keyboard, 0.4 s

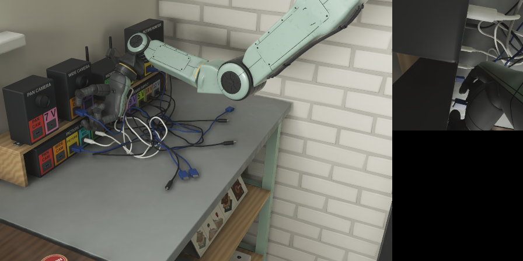R -313 581 1205, -78 13 -61, 19 98 -3, 23, tips 22 28 130, 22 87 130, 8 52 89, -14 49 80. Base. Camera 707, 1 46 89, 100 -2 0

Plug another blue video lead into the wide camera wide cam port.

> d5 f1 s3 i6 e1 l1 z3 thumb 0 1 -2 index 1 -2 0 middle 0 1 0
